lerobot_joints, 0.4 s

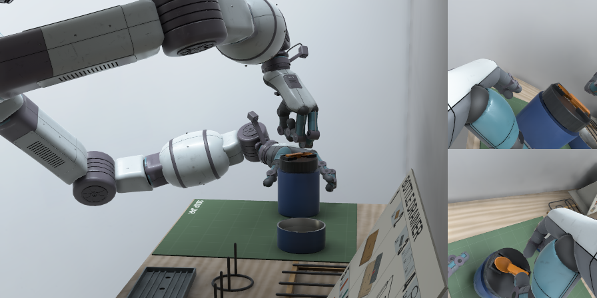R joints 135 7 -106 75 -91 101 -44, 807 78 164, -5 15 -99, 31 -94 -16, 16, tips 24 33 133, 26 83 135, 9 55 92. L joints 64 31 -19 80 100 -61 14, 832 142 63, -23 -92 -33, -97 25 -2, 119, tips 22 14 152, 30 -130 153, 6 -130 155. Torso joints 400. Base. Camera 419 -1517 505, 14 97 -21, 99 -15 -2
{"right_j1.pos": 135.3, "right_j2.pos": 6.9, "right_j3.pos": -106.3, "right_j4.pos": 75.3, "right_j5.pos": -90.6, "right_j6.pos": 100.6, "right_j7.pos": -44.0, "right_grip.pos": 13, "right_thumb_x.pos": 24.3, "right_thumb_y.pos": 32.9, "right_thumb_z.pos": 133.4, "right_index_x.pos": 25.5, "right_index_y.pos": 83.4, "right_index_z.pos": 135.0, "right_middle_x.pos": 8.5, "right_middle_y.pos": 54.6, "right_middle_z.pos": 92.4, "left_j1.pos": 64.4, "left_j2.pos": 30.6, "left_j3.pos": -19.2, "left_j4.pos": 80.2, "left_j5.pos": 100.3, "left_j6.pos": -61.2, "left_j7.pos": 14.5, "left_grip.pos": 100, "left_thumb_x.pos": 21.6, "left_thumb_y.pos": 13.9, "left_thumb_z.pos": 151.8, "left_index_x.pos": 29.7, "left_index_y.pos": -130.0, "left_index_z.pos": 153.4, "left_middle_x.pos": 5.8, "left_middle_y.pos": -129.8, "left_middle_z.pos": 154.7, "t1.pos": 400.0, "forward.pos": 0.0, "left.pos": 0.0, "turn_left.pos": 0.0}

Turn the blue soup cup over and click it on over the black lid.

{"right_j1.pos": 135.6, "right_j2.pos": 7.0, "right_j3.pos": -106.2, "right_j4.pos": 75.4, "right_j5.pos": -90.5, "right_j6.pos": 100.9, "right_j7.pos": -44.2, "right_grip.pos": 14, "right_thumb_x.pos": 24.3, "right_thumb_y.pos": 32.7, "right_thumb_z.pos": 133.5, "right_index_x.pos": 25.8, "right_index_y.pos": 82.7, "right_index_z.pos": 134.9, "right_middle_x.pos": 8.5, "right_middle_y.pos": 54.7, "right_middle_z.pos": 92.2, "left_j1.pos": 64.4, "left_j2.pos": 30.6, "left_j3.pos": -19.2, "left_j4.pos": 80.3, "left_j5.pos": 100.3, "left_j6.pos": -61.2, "left_j7.pos": 14.5, "left_grip.pos": 100, "left_thumb_x.pos": 21.7, "left_thumb_y.pos": 13.6, "left_thumb_z.pos": 152.3, "left_index_x.pos": 29.6, "left_index_y.pos": -129.9, "left_index_z.pos": 153.9, "left_middle_x.pos": 5.8, "left_middle_y.pos": -129.5, "left_middle_z.pos": 154.7, "t1.pos": 400.0, "forward.pos": 0.0, "left.pos": -0.1, "turn_left.pos": 0.0}
